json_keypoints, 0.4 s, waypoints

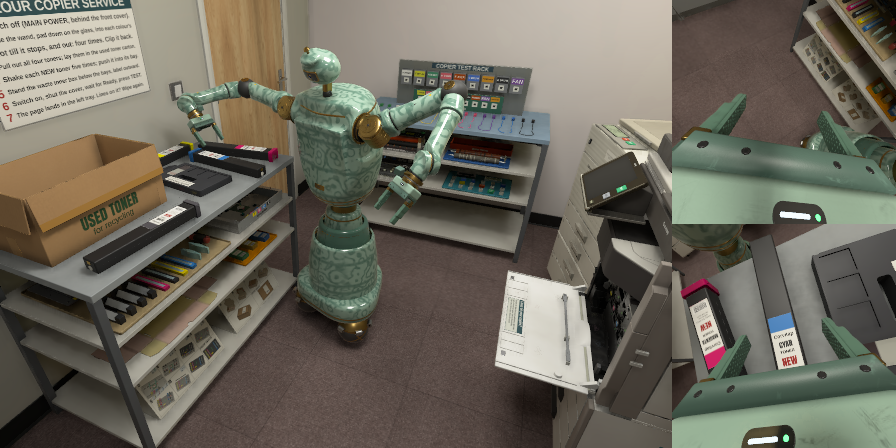R 348 -521 978, -13 64 -76, 98 19 -1, 100. L 318 485 963, 61 -27 -75, -41 -91 0, 100. Base. Camera 1302 1209 1629, -62 -60 -50, -70 72 0
{"right": {"points": [363.4, -598.1, 1068.5, 289.1, -532.4, 978.2, 407.0, -510.1, 977.1]}, "left": {"points": [245.0, 518.0, 1052.4, 293.5, 430.7, 962.9, 342.5, 540.0, 963.1]}, "base": [0.0, 0.0, 0.000]}

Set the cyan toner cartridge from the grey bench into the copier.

{"right": {"points": [369.4, -596.3, 1059.9, 290.8, -534.4, 970.6, 407.0, -504.4, 969.7]}, "left": {"points": [244.4, 518.2, 1052.5, 293.1, 430.9, 963.0, 342.0, 540.2, 963.2]}, "base": [-0.1, 0.0, 0.000]}
